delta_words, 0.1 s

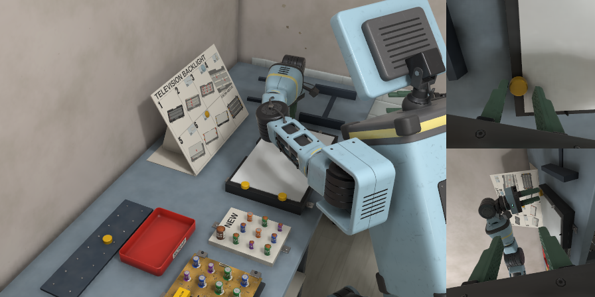R 576 867 1468, -99 8 14, 8 100 -4, 50. L 240 963 1514, 0 100 0, -67 1 -74, 35. Base. Camera 1025, 0 59 81, 100 -1 0

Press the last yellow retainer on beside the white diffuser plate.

R right 0 L left 22 up 16 near 21 tipaway 0 B500500500
